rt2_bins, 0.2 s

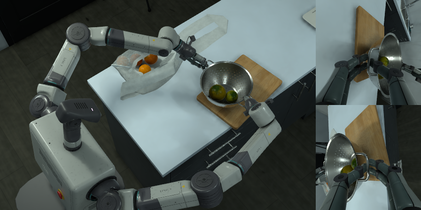R 819 -198 137, 36 53 -77, -1 -82 -57, 0, tips 0 -7 144, 12 6 146, -12 6 146. L 807 88 138, 48 -59 -65, 9 -71 70, 0, tips 0 8 145, 12 -7 146, -12 -7 146. Camera -11 -750 1722, 28 43 -86, 80 -59 -4

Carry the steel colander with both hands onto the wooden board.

0 128 128 128 128 128 128 241 128 128 128 128 128 128 128 128 128 128 128 128 128 128 128 224 128 130 129 128 126 128 128 126 128
